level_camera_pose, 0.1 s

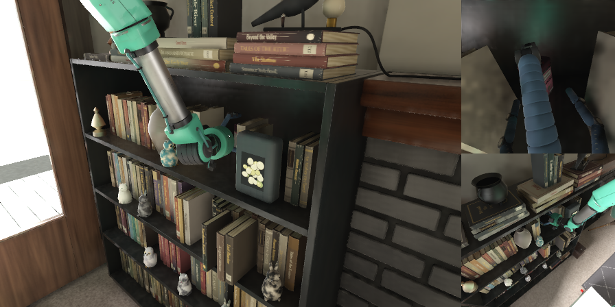R 31 315 1019, 43 13 89, 81 -50 -32, 128. Camera 715, 0 36 93, 100 -1 0
R508579505543513589581450468128

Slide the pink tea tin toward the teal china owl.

R510579508543513589581451468128
